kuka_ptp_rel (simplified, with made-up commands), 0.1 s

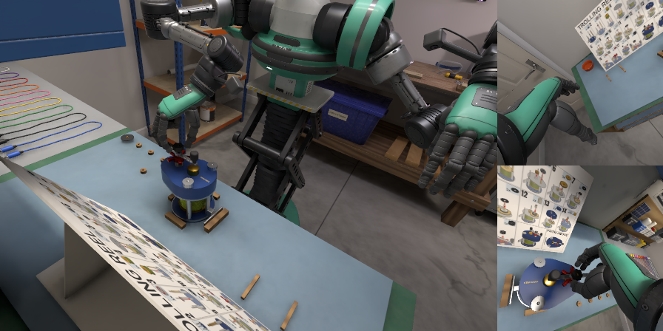R joints 87 19 -89 96 46 -100 105, 520 -19 193, 3 -1 -100, 86 -51 3, 28, tips 15 25 124, 23 69 125, 6 69 125, -10 40 66, -21 40 59. L joints 7 50 38 121 61 -103 4, 389 448 307, 0 0 -100, -100 0 0, 96, tips 15 12 123, 21 -106 124, 4 -106 125, -13 -107 122, -28 -104 102. Torso joints 290. Base. Camera 857 358 525, -70 -38 -60, -56 82 12

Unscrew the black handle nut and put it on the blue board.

R: PTP_REL {A1 0.00, A2 -0.34, A3 -0.10, A4 -0.48, A5 0.08, A6 -0.50, A7 1.03}
R: GRIP(28.6)
L: PTP_REL {A1 0.02, A2 0.01, A3 0.01, A4 0.14, A5 0.01, A6 -0.07, A7 0.10}
